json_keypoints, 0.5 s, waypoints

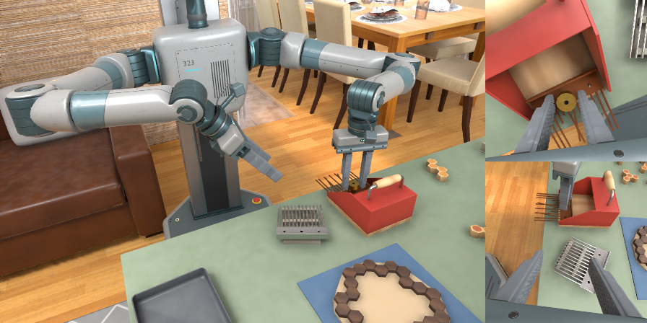R 590 47 174, 1 64 -76, 100 -1 0, 71. L 576 294 45, 0 -1 -100, -19 -98 1, 37. Camera 1260 -182 653, -81 20 -55, 28 96 -7
{"right": {"points": [589.6, -30.1, 265.8, 544.6, 47.6, 174.1, 636.0, 46.6, 173.9]}, "left": {"points": [576.2, 295.1, 164.7, 570.5, 266.6, 44.8, 581.0, 322.2, 44.5]}}

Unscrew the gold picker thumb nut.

{"right": {"points": [589.6, -30.2, 265.7, 544.6, 47.6, 174.0, 636.0, 46.6, 173.8]}, "left": {"points": [575.3, 294.3, 164.7, 571.0, 273.4, 44.7, 580.3, 315.0, 44.7]}}
